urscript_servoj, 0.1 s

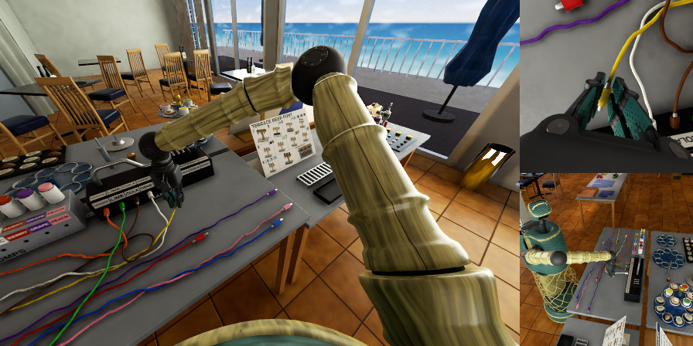R joints 117 6 60 95 -62 -64 85, 683 175 907, -1 0 -100, 18 98 0, 16. Torso joints 566. Base. Camera 134 -19 1427, 76 -18 -62, -22 -97 0
servoj([2.0443, 0.0989, 1.0494, 1.6540, -1.0766, -1.1163, 1.4859])
rq_move(218)
set_torso([0.566])
set_base([0.000, 0.000, 0.0000])

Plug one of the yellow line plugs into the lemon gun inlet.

servoj([2.0051, 0.0803, 1.0800, 1.5905, -1.0999, -1.1553, 1.3125])
rq_move(255)
set_base([0.000, 0.000, 0.0003])
